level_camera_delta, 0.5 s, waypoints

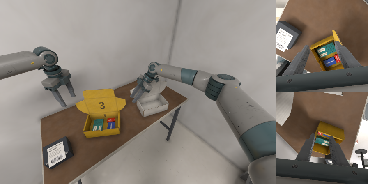R -34 501 572, -54 84 -11, 33 9 -94, 40. L -409 422 471, -4 100 4, 16 -3 99, 73. Base. Camera 703, 0 61 79, 100 0 0

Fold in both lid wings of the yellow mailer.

R463505508486522515500 L506548564496466495500 B500500500
